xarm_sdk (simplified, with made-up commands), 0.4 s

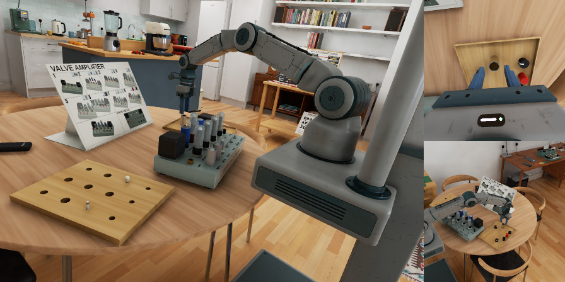R 742 -107 810, -1 0 -100, 33 -94 -1, 44. Base. Camera -99 772 1128, 56 -75 -35, -77 -63 13
arm.set_servo_cartesian([741.6, -106.7, 809.6, -179.6, 0.5, 19.5])
arm.set_gripper_position(342)
base.move(0.0, 0.0, 0.0)

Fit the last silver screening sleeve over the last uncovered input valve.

arm.set_servo_cartesian([740.9, -105.5, 805.0, -179.8, 0.3, 19.5])
base.move(0.2, 0.0, 0.0)
